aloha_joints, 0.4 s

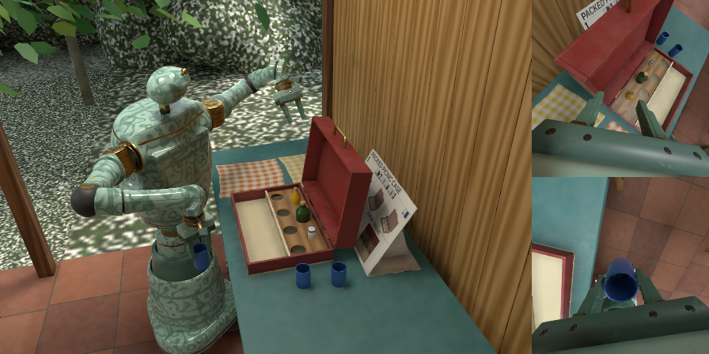R joints 118 55 -114 114 -111 94 -138, 450 -264 177, 1 0 -100, -25 -97 -1, 51. L joints 95 101 -53 127 134 -96 41, 385 405 366, 55 -19 -81, -30 -95 2, 57. Torso joints 305. Base. Camera 1369 -1046 1155, -54 67 -52, 80 60 -6
[1.650, 1.769, -0.933, 2.215, 2.340, -1.675, 0.722, 0.51, 2.054, 0.964, -1.982, 1.991, -1.944, 1.634, -2.404, 0.46, 0.305, 0.000, 0.000, 0.000]

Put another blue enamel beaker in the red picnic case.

[1.725, 1.826, -1.125, 1.907, 2.499, -1.658, 0.130, 0.60, 2.055, 0.964, -1.982, 1.991, -1.944, 1.635, -2.404, 0.37, 0.305, 0.000, 0.000, 0.000]
